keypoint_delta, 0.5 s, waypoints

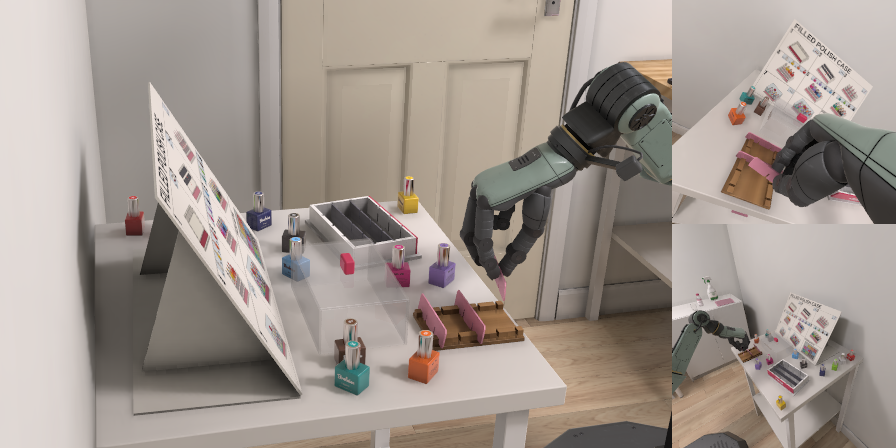R 224 549 1075, -7 100 -1, -100 -7 -3, 0, tips 20 47 148, 31 64 149, 9 64 150, -13 49 76. Base. Camera 632, 1 42 91, 100 -2 0

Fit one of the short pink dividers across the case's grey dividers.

R454479554504500497497500514t501511496i499495498m499495497r500501494 B500500500
